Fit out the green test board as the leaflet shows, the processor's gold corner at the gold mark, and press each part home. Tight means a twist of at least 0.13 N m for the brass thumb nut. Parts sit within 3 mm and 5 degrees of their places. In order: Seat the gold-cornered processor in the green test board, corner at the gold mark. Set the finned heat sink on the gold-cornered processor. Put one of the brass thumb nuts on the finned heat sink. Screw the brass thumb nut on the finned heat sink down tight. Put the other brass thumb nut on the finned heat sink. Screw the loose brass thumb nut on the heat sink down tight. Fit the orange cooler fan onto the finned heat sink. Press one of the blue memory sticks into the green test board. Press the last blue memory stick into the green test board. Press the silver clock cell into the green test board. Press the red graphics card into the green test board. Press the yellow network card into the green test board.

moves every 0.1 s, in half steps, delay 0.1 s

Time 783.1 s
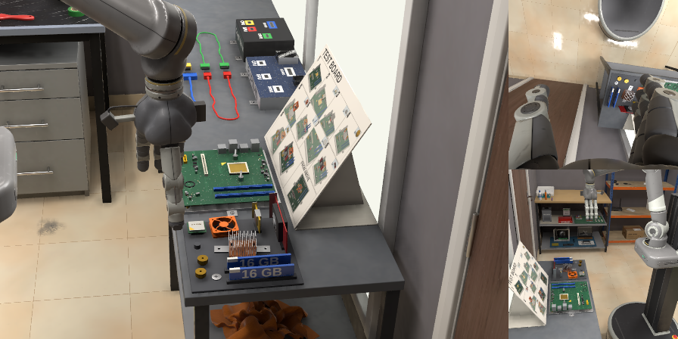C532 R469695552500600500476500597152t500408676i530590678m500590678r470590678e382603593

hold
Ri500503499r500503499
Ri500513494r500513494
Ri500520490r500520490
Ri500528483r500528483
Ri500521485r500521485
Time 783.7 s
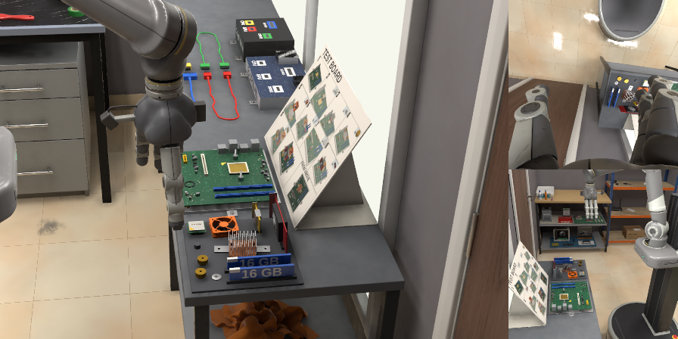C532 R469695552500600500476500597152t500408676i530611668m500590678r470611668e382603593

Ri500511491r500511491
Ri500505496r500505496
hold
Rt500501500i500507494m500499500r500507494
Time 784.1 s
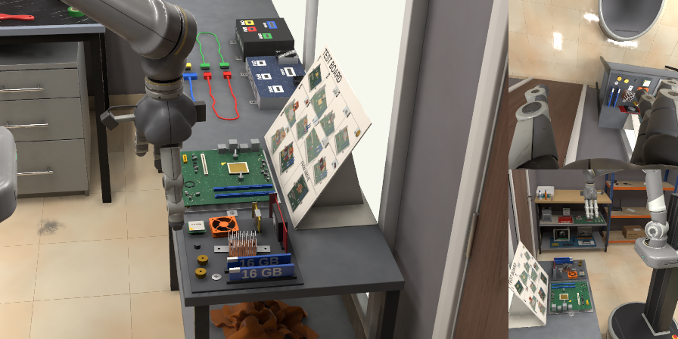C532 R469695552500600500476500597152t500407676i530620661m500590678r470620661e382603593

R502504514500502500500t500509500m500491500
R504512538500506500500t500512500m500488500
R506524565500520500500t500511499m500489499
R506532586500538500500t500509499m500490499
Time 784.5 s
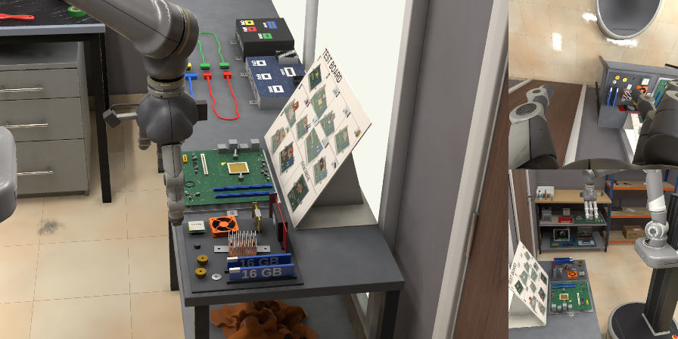C532 R469698560500600500484500599136t500418676i530624657m500578678r470624657e381603595

R507534589500554500500t500508500m500489500
R506532581500566500500t500507500m500488500
R506532570500570500500t500507500m500488500
R504530560500570500500t500507500m500488500
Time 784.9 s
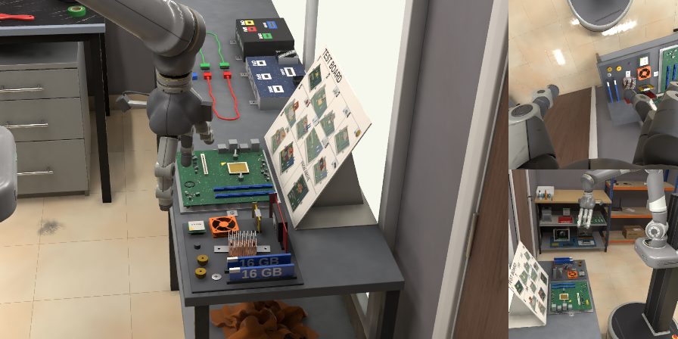C532 R471704576500600499525501597116t500426676i530625657m500566678r470625657e380602599

R506528556501570498500t500507500m500488500
R506528556501570498500t500508500m500488500
R504528555503570499500t500509500m500488498
R504530555503572499500t500510500m500488492
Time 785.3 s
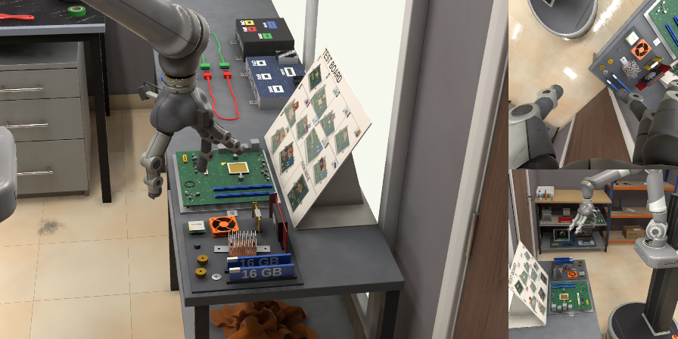C532 R472711590500600500576500565091t500435676i530625657m500549678r470625657e382602602

R505532554500572500500t500510500m500488487
R505534554500570500500t500510500m500488485
R506534552501570498500t500509500m500489490
R504534551501570498500t500509498m500491495
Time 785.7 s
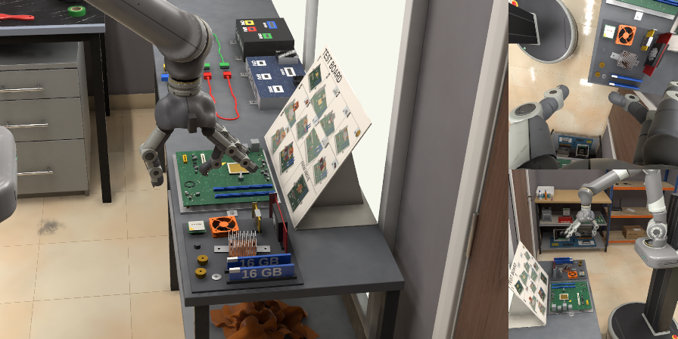C532 R473719602500600500599500515063t500446676i530625657m500533662r470625657e386603603

R504536551500570500500t500511491m500498498
R505538549500570500500t500512486m500497499
R505540549501572498500t500512484
R504542547501572498500t500511489m500498500
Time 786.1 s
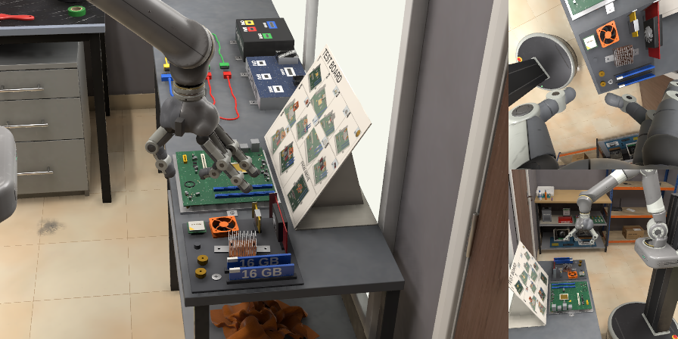C532 R474728613500600500592500461044t500461664i530625657m500529660r470625657e391605606

R503544544501570498500t500508494
R503546544500570500500t500502502m500495499
R504550542500570500500t500505502i500497503m500483493r500497503
R504558542501570498500t500499500i500500499m500501500r500500499e539518517
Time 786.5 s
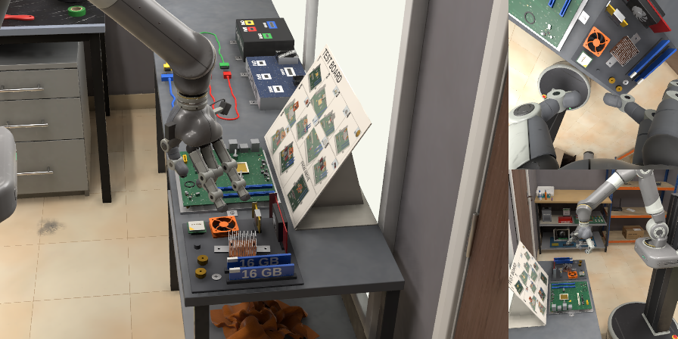C532 R475738623499600500559500419031t500468659i530624658m500522658r470624658e399608610

R502572541501566498500t500504498i500500499m500503501r500500499
R503588539501558498500t500501499i500502498m500509504r500502498
R504586529501542498500
R502568514501522498500
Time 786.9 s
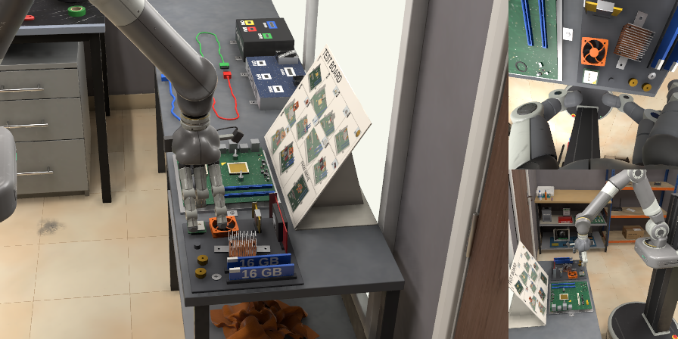C532 R475756631499600500519500402032t500470658i530625657m500526660r470625657e410614616

R498540504501508498500
Rm500501500
R500502500
hold
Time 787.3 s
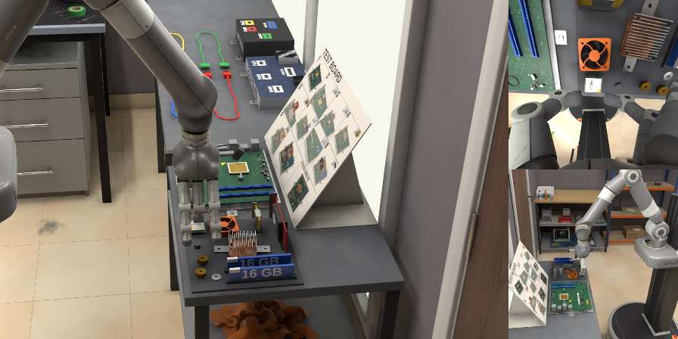C532 R475761632500600500515500401033t500470658i530625657m500527660r470625657e414616617

hold
R500506500
R500518500
R500530500
R500538500
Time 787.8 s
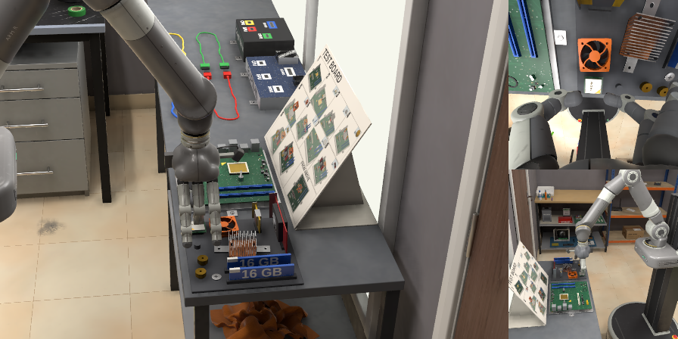C532 R475764632500600500516500401034t500470658i530625657m500528660r470625657e416618618

R500534500
R500526500
R500516500
hold
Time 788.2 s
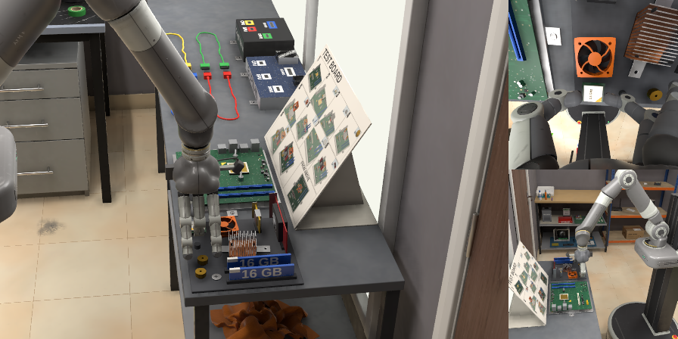C532 R475771632500600500516500401034t500470658i530625657m500528660r470625657e420621619

hold
Rt500506500m500495500
hold
Rm500495500
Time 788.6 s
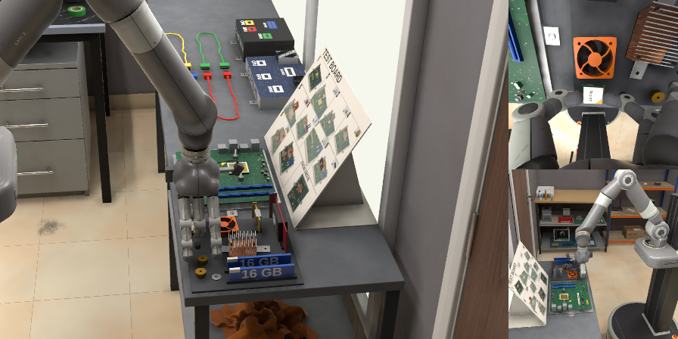C532 R475771632500600500516500401027t500474658i530625657m500524660r470625657e420621619

Rt500500499m500495500
Ri500498502m500497499r500498502
Ri500493506m500497498r500493506
Rt500501499i500493506r500493506
Rt500503499i500493506m500497499r500493506
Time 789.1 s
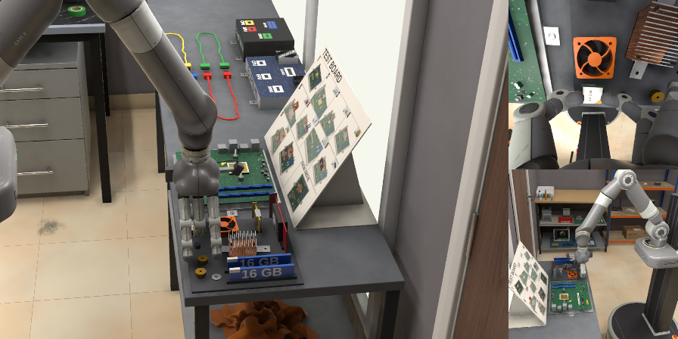C532 R475771632500600500516500401026t500473658i530621660m500522660r470621660e420621619

Ri500494505r500494505
hold
Ri500499501r500499501
hold
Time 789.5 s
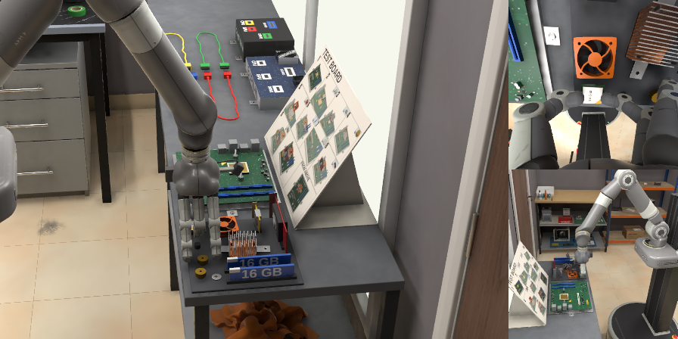C532 R475771632500600500516500401026t500473658i530615665m500523660r470615665e420621619

R500498500
R500494500i500501499r500501499
R500488500
R500482500
R503470508500504500500
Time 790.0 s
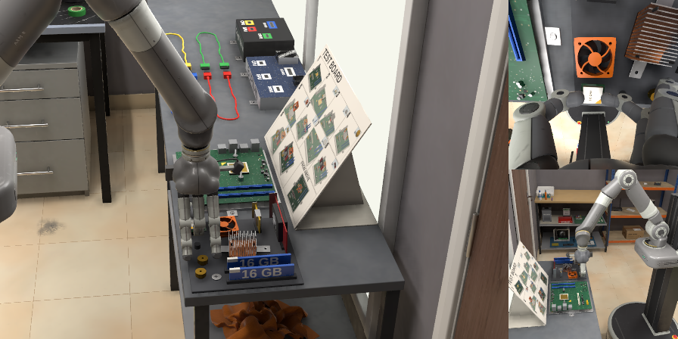C532 R475770632500600500516500401026t500473658i530614666m500523660r470614666e419621618

R507456521500510500500
R518450549500528500500
R527454571499546502500e488498538
R530466584499560502500e497508547
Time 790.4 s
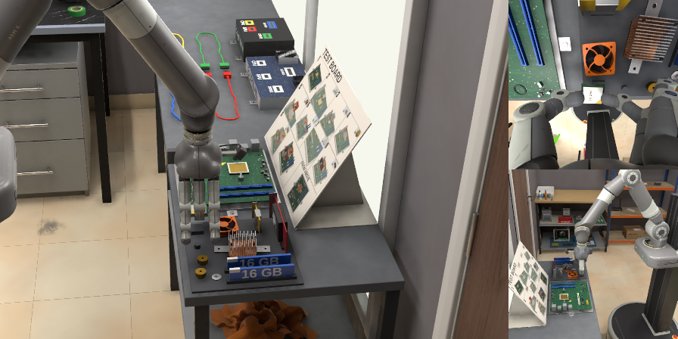C532 R478760640500600500500500400026t500473658i530613667m500523660r470613667e414618623

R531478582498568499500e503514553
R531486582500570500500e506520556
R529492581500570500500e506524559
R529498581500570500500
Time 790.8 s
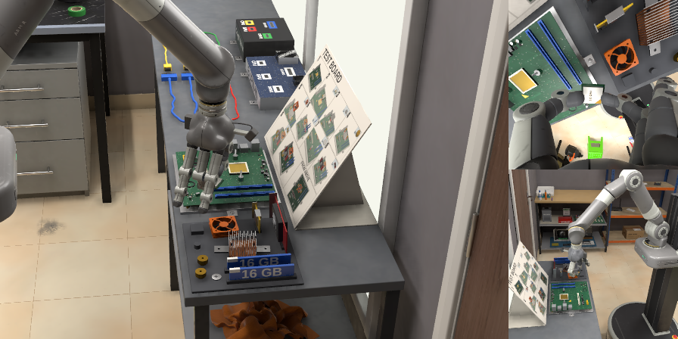C532 R485755658499600500450499413026t500473658i530613667m500523660r470613667e415622636

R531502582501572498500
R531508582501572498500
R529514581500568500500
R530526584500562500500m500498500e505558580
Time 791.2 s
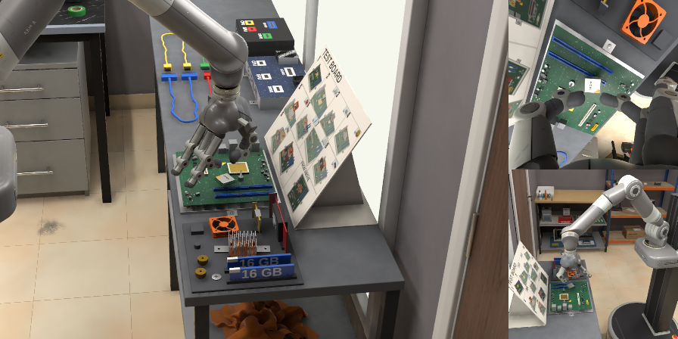C532 R490756674499600500415499447022t500475657i530613667m500520660r470613667e416628647

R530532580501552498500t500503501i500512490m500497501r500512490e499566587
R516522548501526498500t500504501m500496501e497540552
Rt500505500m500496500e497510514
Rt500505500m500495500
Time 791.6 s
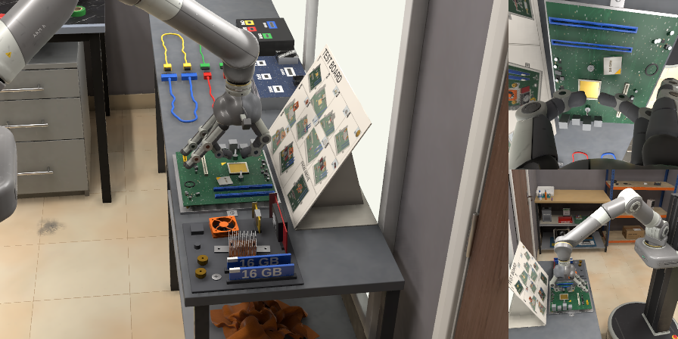C532 R496762690499600500402499481015t500478658i530622659m500517660r470622660e417640662

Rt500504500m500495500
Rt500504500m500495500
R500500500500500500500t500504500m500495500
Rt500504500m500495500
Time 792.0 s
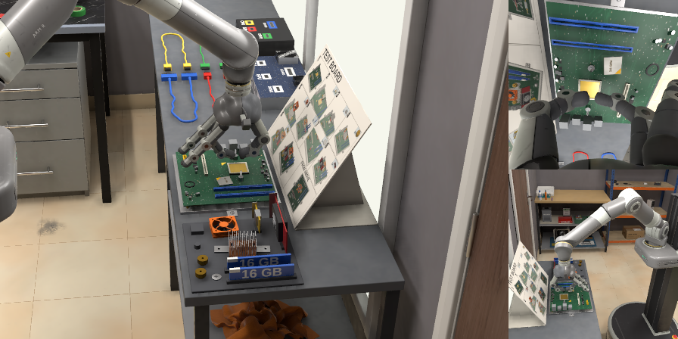C532 R496761690499600500402499481005t500482658i530624657m500511660r470624658e417640662

Rt500505500
R496496494500502500500t500495499m500510500
R489490477500510500500t500485501m500520500e482488505
R481486462500520500500t500482500m500521500e470482512
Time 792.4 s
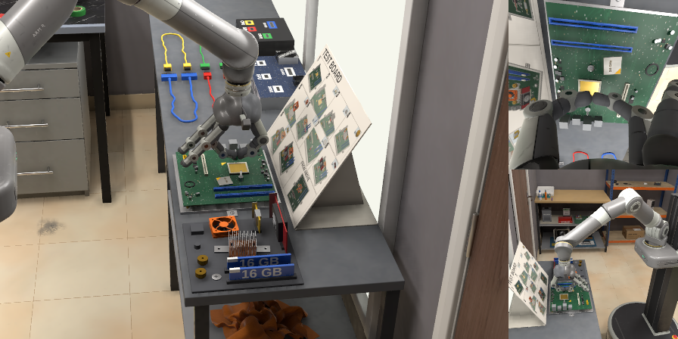C532 R495761689499600500401499483006t500484658i530624657m500513660r470624658e415639663

R474486449498534499500t500486500e460480518
R476494446498540499500m500507500e462488523
R483510462500530500500e476502522
R490520479500514500500e491510518
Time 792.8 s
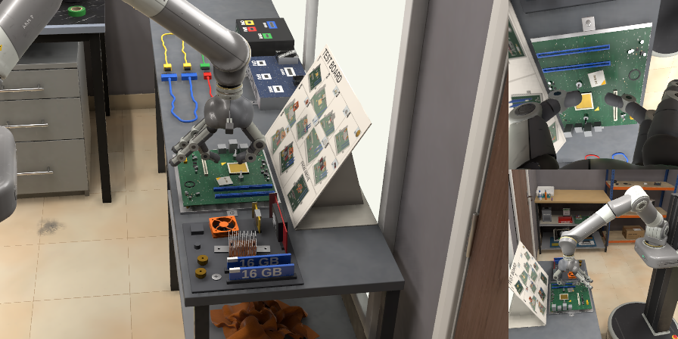C532 R491759679500600500400500505038t500469658i530624657m500530660r470624658e409636666

Rt500499500e497508510
hold
R500500500498500499500
hold
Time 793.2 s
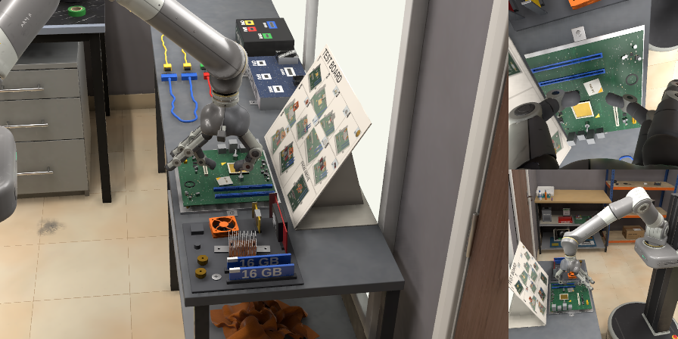C532 R489761676500600500401500511041t500467658i530624657m500531660r470624658e407637668

R500500500
R500506500
R500524500502502501500e505520516
R500540500e506534528
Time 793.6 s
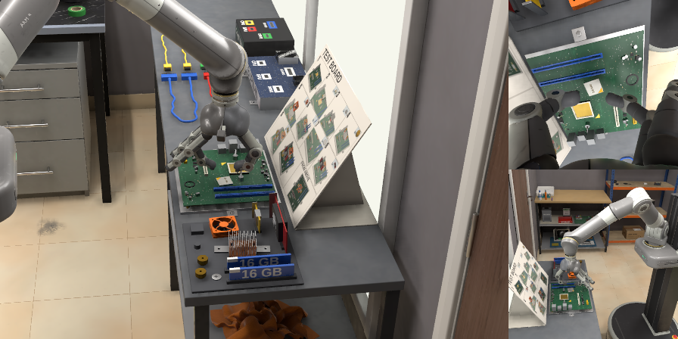C532 R489763676500600500401500512041t500467658i530624657m500531660r470624658e408639670

R499542502e503538530
R500532500500500500500e501532525
R500516500e501516512
hold
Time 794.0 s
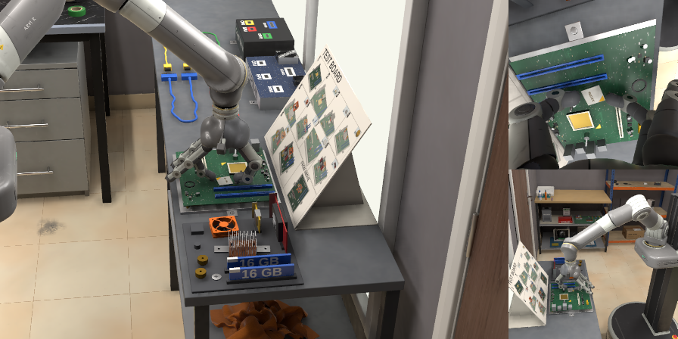C532 R489771676499600500401499512041t500467658i530624657m500531660r470624658e408646675

hold
Rt500506500m500495500
hold
Rm500495500
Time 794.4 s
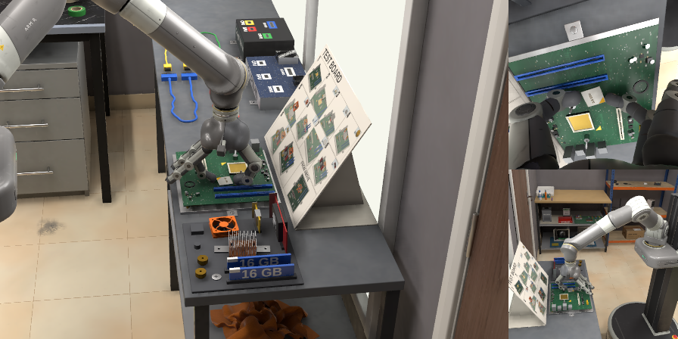C532 R489771677500600500401500512034t500470658i530624657m500528660r470624658e408646675

Rt500499500m500498500
Rt500499499i500499501m500497498r500499501
Ri500496503r500497503
Rt500502499i500495504m500497499r500495504
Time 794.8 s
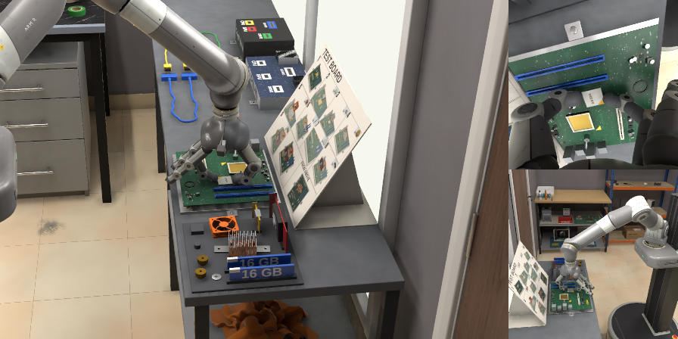C532 R489771677500600500401500512031t500470657i530623659m500525659r470623658e408645675

Ri500495504r500495504
Ri500493505r500496503
Ri500493505m500498500r500494504
Rt500502500i500494504r500494504
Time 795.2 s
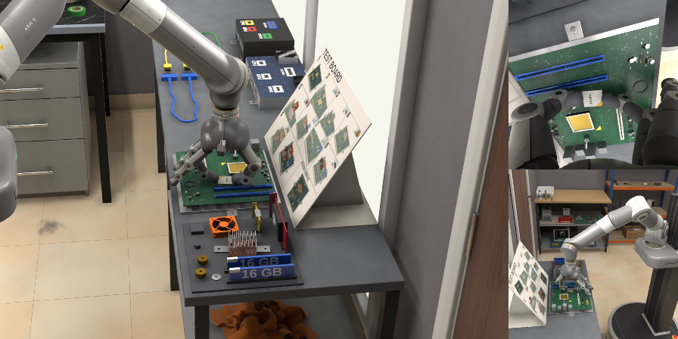C532 R489771677500600500401500512028t500472657i530615665m500523659r470617663e408645675

Ri500496503m500498500r500494504
R500496500
R500492500t500502500m500498500e490504511
R500488500e487506513
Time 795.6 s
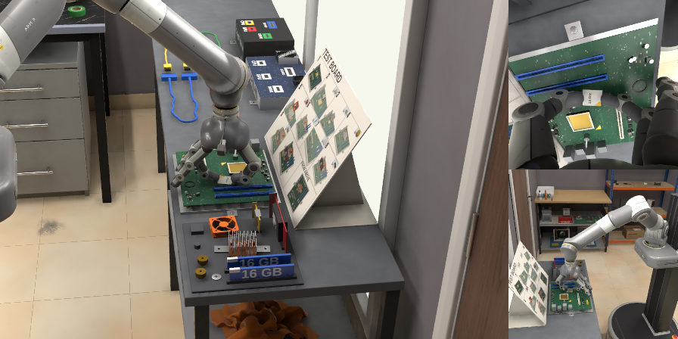C532 R489770677500600500401499512026t500473657i530611667m500522659r470612666e408645674

R500482500m500498499e488504512
R503472504t500502499m500497499r500499501e482502513
R507464513500496500500e485504513
R517460533500490500500
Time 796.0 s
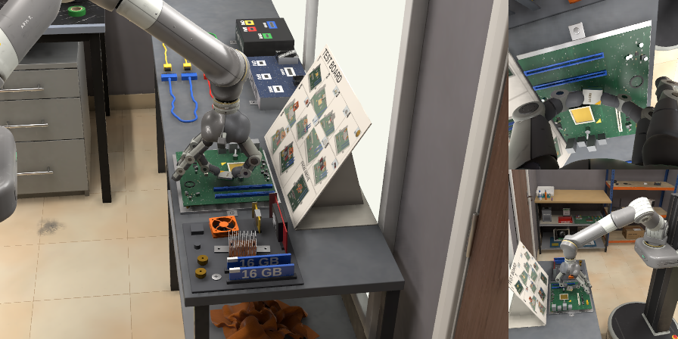C532 R490765677500600500401500512026t500473658i530611668m500522660r470611667e405646677

R525470548500488500500
R530496557500488500500
R528522552500488500500
R517534533500492500500
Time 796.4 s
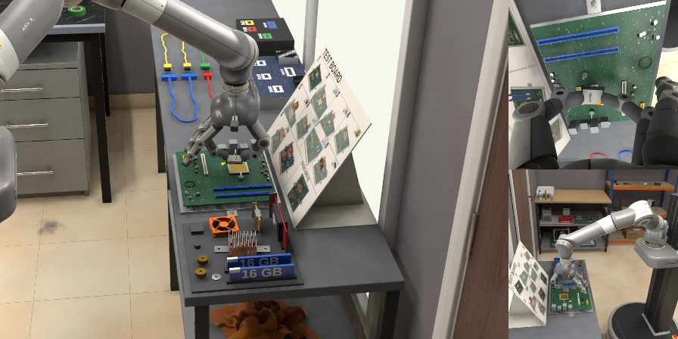C532 R495761688500600500400500503026t500473658i530611668m500522660r470610668e406649679

R507532513
R503516504
hold
hold
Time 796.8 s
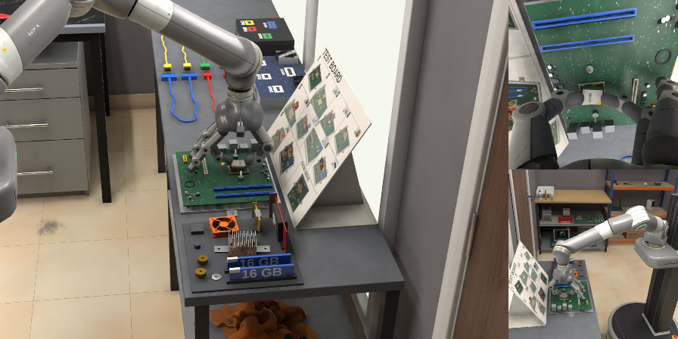C532 R497767691500600500400500501026t500473658i530611668m500522660r470610668e409655681

hold
hold
R500500500500490500500
R498500499500482500500
R499500497500480500500
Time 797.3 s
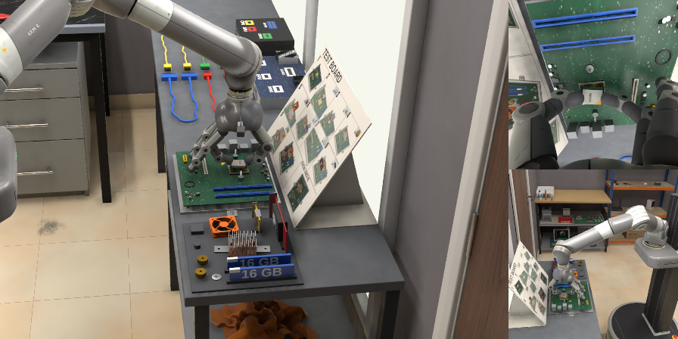C532 R497767691500600500400500497026t500473658i530611668m500522660r470610668e409655680

R500502500500482500500
R500502500500488500500
R500502500
R500504500
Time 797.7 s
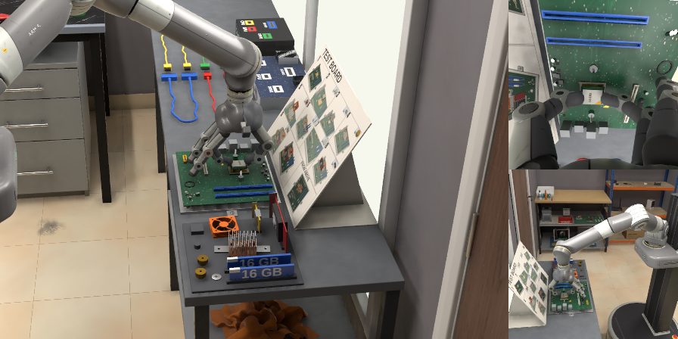C532 R497767691500600500401500484026t500473658i530611668m500522660r470610668e410654679

R500506500
R500506500
R499506497
R499506497
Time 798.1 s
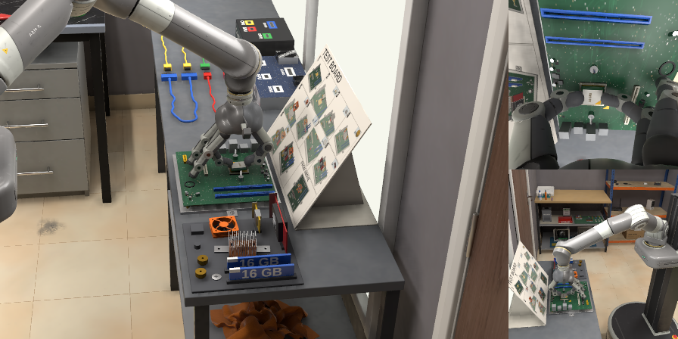C532 R497768691500600500401500484026t500473658i530611668m500522660r470610668e410654679

hold
R500502500
Rt500502500
R500500500t500501500m500499500
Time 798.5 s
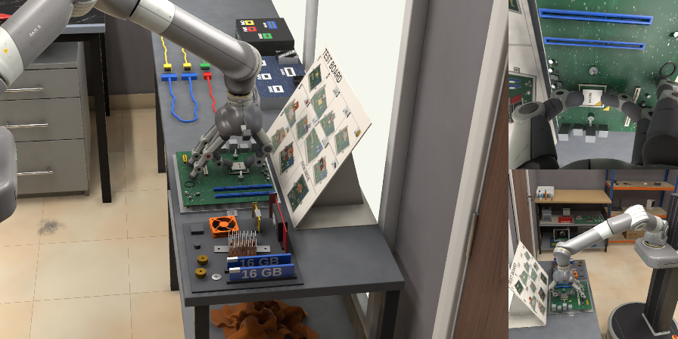C532 R497769691500600500401500484026t500473658i530611668m500522660r470610668e410655679

R500498500t500499500m500501500
Rt500497500m500502500
Rm500503500
Rt500499500i500506496m500503500r500506496
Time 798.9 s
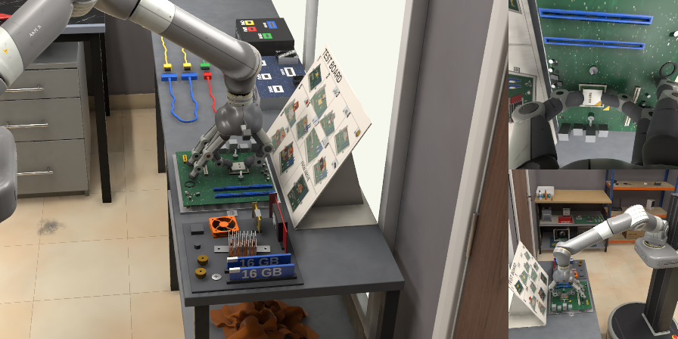C532 R497769691500600500401500484028t500472658i530611668m500524660r470610668e410655679

Ri500510493r500510493
R500496500i500510492r500511492
R500480500i500507494m500501500r500508493
R500462500i500504496
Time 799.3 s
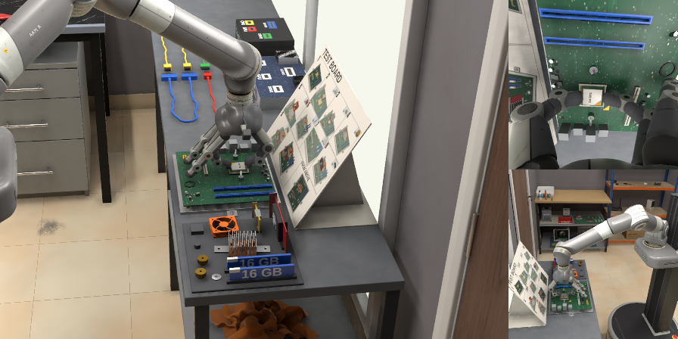C532 R497768691500600500401500484031t500471658i530620661m500526660r470621660e409654679

R498454499r500504496
R500458500r500503497
R500476500
hold
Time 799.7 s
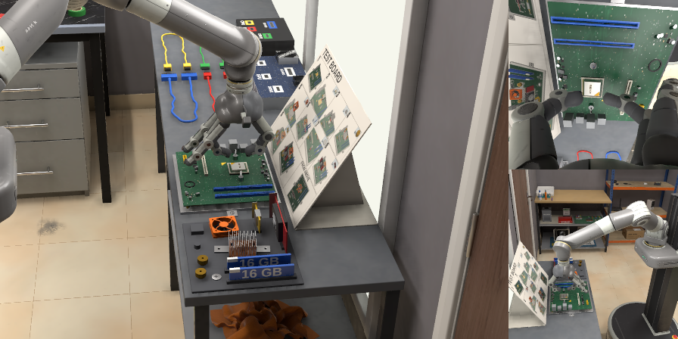C532 R497759691500600500401500484032t500471658i530620662m500526660r470620661e408650678

Rr500503497
hold
Ri500503497r500505495
Rt500493508i500499501m500508507r500501499
Rt500473519i500492506m500527517r500491506
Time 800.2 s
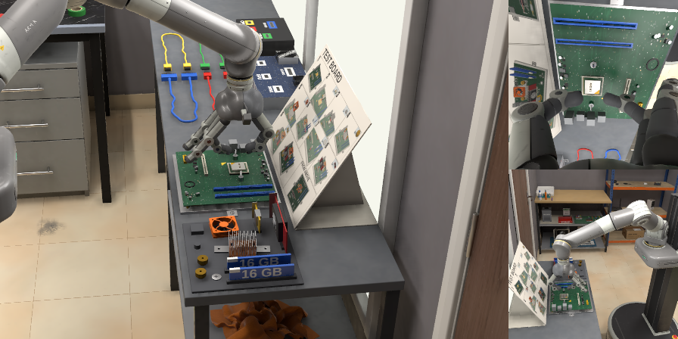C532 R497759691500600500401500484035t500470659i530618663m500528662r470618663e408650678

Rt500454520i500481512m500549519r500485510
Rt500446510i500475514m500553510r500481511
Rt500464502i500480510m500536501
Rt500478496m500517497r500496501
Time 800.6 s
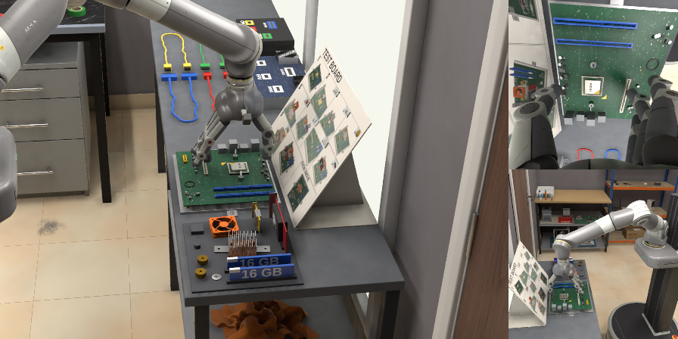C532 R497759691500600500401500484145t500417679i530595677m500585680r470593679e408650678

Rt500491497
Rr500505496
R500498496t500502499i500495500m500496500r500497497
R501486480500498500500t500512500i500488500m500488500r500490497
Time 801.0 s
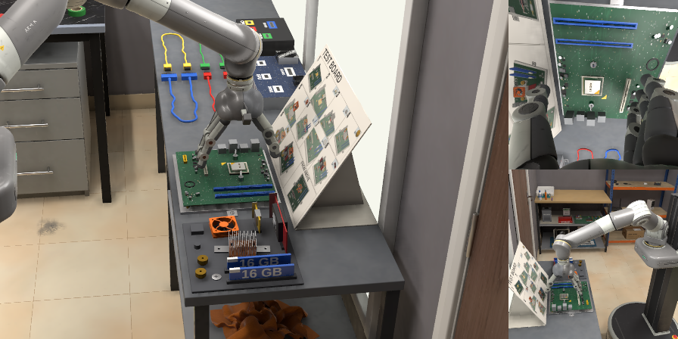C532 R497759691500600500401500484152t500409676i530589678m500589678r470589681e408649678

R502476461500492500500i500489500m500488500
R503474430500476500500t500510499i500490499m500489499r500494497
R504478406500460500500t500507499i500489499m500489499r500491499
R506484398500446500500t500506500i500489500m500489500r500488500
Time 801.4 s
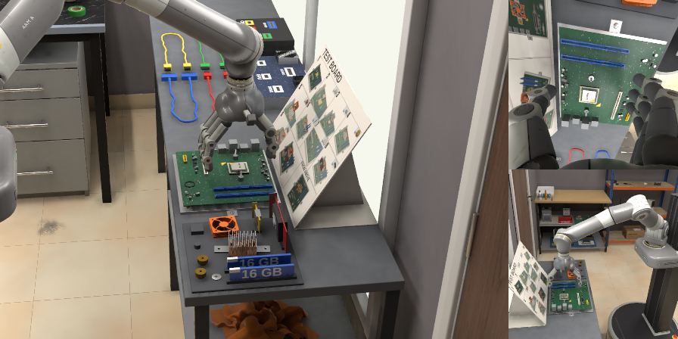C532 R497754677500600500406500467127t500423676i530574678m500573678r470575678e409641671

R506488402500436500500t500506500i500488500m500488500r500488500
R505492404500432500500t500507500i500487500m500487500r500488500
R505494404500432500500t500508500i500488500m500488500r500488500
R503496403498432499500t500508500i500488500m500488500r500488500
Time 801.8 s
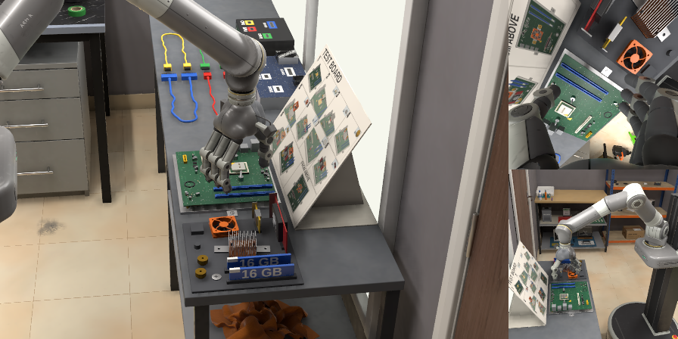C532 R499752655500600501434501425104t500430676i530559678m500558678r470560678e414632657

R503498403498432499500t500509500i500488500m500488500r500488500
R505500404500432500500t500510500i500488500m500488500r500488500
R506502402500434500500t500511500i500495500m500495500r500489500
R505506400500442500500t500511500i500495500m500495500r500495500
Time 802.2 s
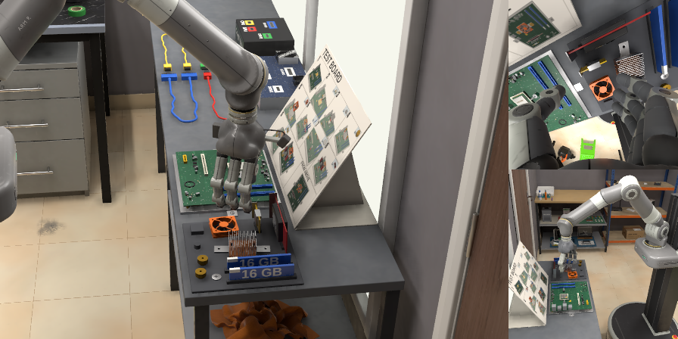C532 R500752636501600500475501403084t500439676i530547678m500546678r470547678e417628646

R503510403500454500500t500511500i500496500r500496500
R503518426500474500500t500510500m500497500
R502522452499490502500t500503500m500498500
R501514476t500515498i500490499m500491499r500491499
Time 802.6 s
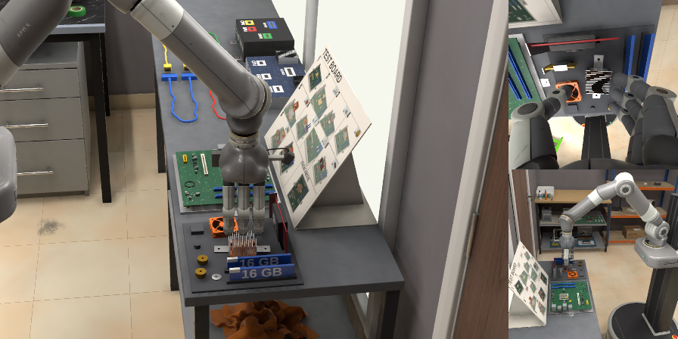C532 R501756617500600501504501400068t500451676i530543678m500542678r470542678e423627632

Rt500505500i500499500m500499500r500499500
Rt500504499i500499500m500499500r500499500
Rt500499500i500504500m500504500r500504500
R500502500
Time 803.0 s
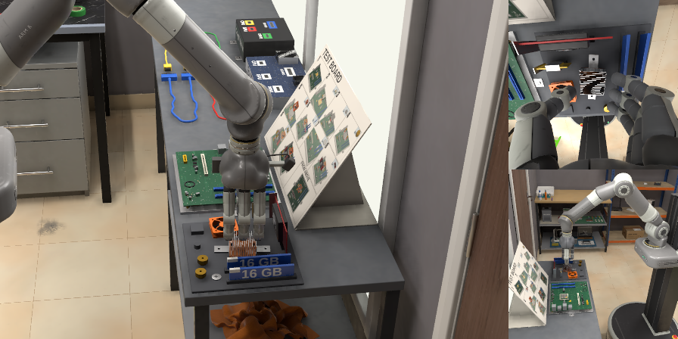C532 R501756616500600500504500400060t500457675i530540678m500540678r470540678e423628632

R500512500i500502500m500502500r500502500
R499524502498498499500
R499534502
R499536502
